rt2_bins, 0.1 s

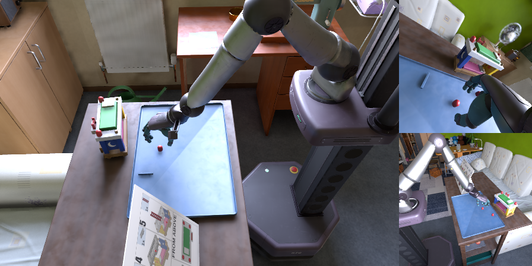R 612 47 59, 5 -1 -100, 95 -30 5, 58, tips 15 10 124, 24 83 125, 6 84 125, -10 40 66, -22 39 60. Base. Camera 478 681 872, -1 -63 -77, -100 2 -1

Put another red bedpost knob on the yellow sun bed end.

0 128 128 119 129 130 126 160 128 129 128 128 127 128 128 127 128 128 128 128 128 128 128 128 128 128
